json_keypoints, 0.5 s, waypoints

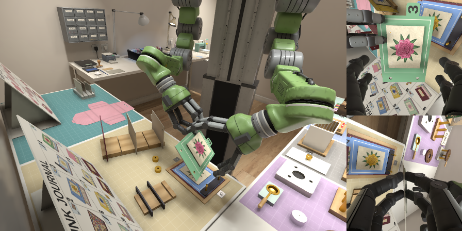R 430 38 189, 7 70 -71, -7 71 70, 0, tips 18 -6 146, 18 7 146, -18 7 146, -18 -6 146. L 498 103 189, 7 -71 -70, 7 70 -71, 121, tips 18 68 146, 18 -69 147, -18 -68 147, -18 69 147. Base. Camera 903 216 518, -76 -42 -49, -50 86 5
{"right": {"points": [421.9, -46.4, 274.0, 431.0, 30.9, 182.2, 429.7, 45.1, 196.2], "thumb": [18.4, -6.2, 145.9], "index": [18.4, 6.8, 145.8], "middle": [-18.4, 6.8, 146.0], "ring": [-18.4, -6.3, 145.6]}, "left": {"points": [489.8, 189.1, 272.9, 502.7, 152.9, 139.1, 492.5, 54.0, 239.3], "thumb": [18.4, 68.3, 146.4], "index": [18.4, -68.8, 146.7], "middle": [-18.4, -68.5, 147.0], "ring": [-18.4, 68.7, 146.6]}, "base": [0.0, 0.0, 0.000]}

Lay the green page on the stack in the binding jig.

{"right": {"points": [421.5, -46.6, 274.3, 430.6, 30.6, 182.4, 429.2, 45.2, 196.8], "thumb": [18.4, 5.8, 139.5], "index": [18.4, -11.1, 136.3], "middle": [-18.4, -11.1, 136.6], "ring": [-18.4, 9.8, 137.6]}, "left": {"points": [492.0, 165.1, 245.4, 504.6, 125.6, 112.6, 494.3, 29.3, 215.1], "thumb": [18.4, 68.6, 146.8], "index": [18.4, -68.7, 146.8], "middle": [-18.4, -68.4, 147.0], "ring": [-18.4, 68.8, 147.0]}}
